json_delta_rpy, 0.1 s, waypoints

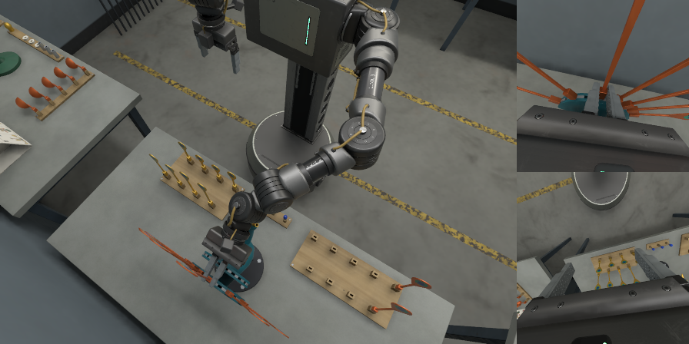R 381 -71 414, 0 0 -100, 0 100 0, 110. L 868 265 265, 88 4 -48, 4 -100 0, 13. Base. Camera 841 430 1031, -33 -28 -90, -59 81 -4

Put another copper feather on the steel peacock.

{"right": {"position": {"x": -0.5, "y": 0.1, "z": 0.0}}, "left": {"position": {"x": -0.5, "y": -0.7, "z": -9.8}, "rotation": {"roll": 0.1, "pitch": -0.4, "yaw": -0.1}, "grip": 0.08}, "base": {"forward": -0.2, "left": 0.0, "turn_left": -0.1}}
